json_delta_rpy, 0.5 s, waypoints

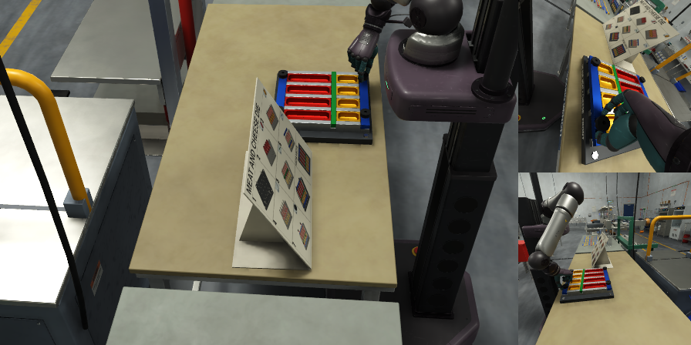R 171 -350 921, -1 0 -100, 50 86 0, 19, tips 12 24 124, 17 71 125, 7 45 63, -10 43 56, -22 42 52. Base. Camera 324 1269 2058, 9 -71 -70, -100 -9 -3

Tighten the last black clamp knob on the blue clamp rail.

{"arm": {"position": {"x": 0.7, "y": 0.4, "z": 15.3}, "rotation": {"roll": 0.0, "pitch": -0.1, "yaw": -0.1}, "grip": 0.24, "thumb": {"thumb_x": 2.8, "thumb_y": -3.4, "thumb_z": 0.1}, "index": {"index_x": -2.0, "index_y": 2.0, "index_z": 0.0}, "middle": {"middle_x": -1.0, "middle_y": -1.1, "middle_z": 10.8}, "ring": {"ring_x": 0.1, "ring_y": -2.5, "ring_z": 9.1}, "little": {"little_x": 1.1, "little_y": -3.6, "little_z": 5.7}}, "base": {"forward": 0.1, "left": -0.1, "turn_left": 0.0}}
